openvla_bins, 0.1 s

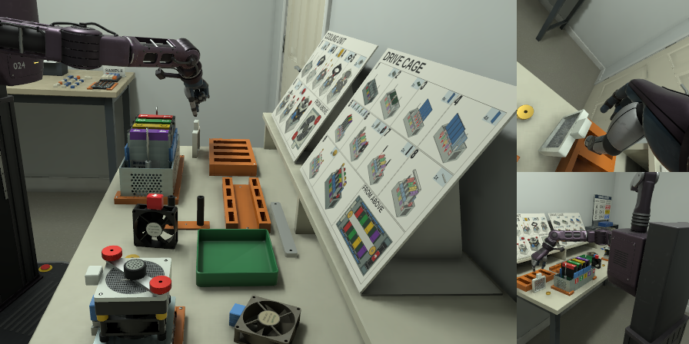R -187 -184 1300, 11 92 37, -1 -37 93, 25, tips 12 13 104, 12 66 105, 6 37 62, -8 34 55, -18 33 50. Base. Camera 458, 6 -93 -37

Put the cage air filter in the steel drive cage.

128 128 128 128 128 128 80 128 128 128 128 128 128 128 128 128 128 128 128 128 128 128 128 128 128
